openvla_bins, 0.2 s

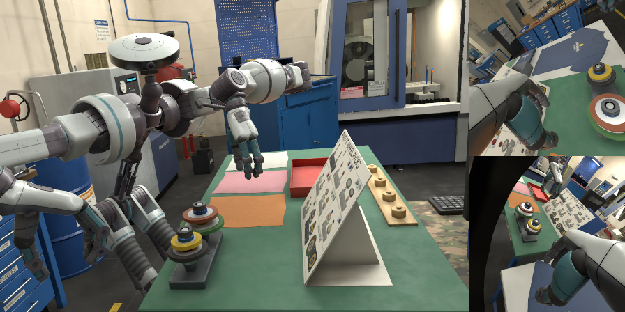R -291 181 657, 11 96 27, 80 -25 55, 58, tips 21 18 154, 30 97 155, 6 97 155. L 30 35 1072, 11 95 28, -36 -23 90, 58, tips 21 -19 153, 30 -97 154, 6 -97 155. Base. Camera 546, -11 -95 -28

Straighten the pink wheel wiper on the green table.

128 128 128 128 128 128 126 128 128 128 128 128 128 128 128 128 128 128 128 128 128 128 125 128 128 128 128 128 128 128 128 128 127 129 129
